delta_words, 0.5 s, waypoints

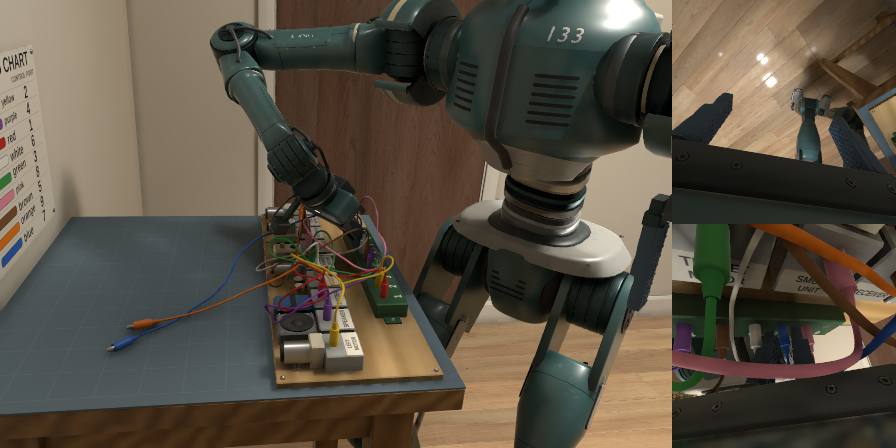R 56 387 913, 53 73 43, -63 0 78, 17. L 309 216 373, 0 100 0, -72 0 69, 110. Base. Camera 444, 2 37 93, 100 -5 0

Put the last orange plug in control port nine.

R left 36 up 53 near 29 tipaway 0 L left 1 away 1 B500500500
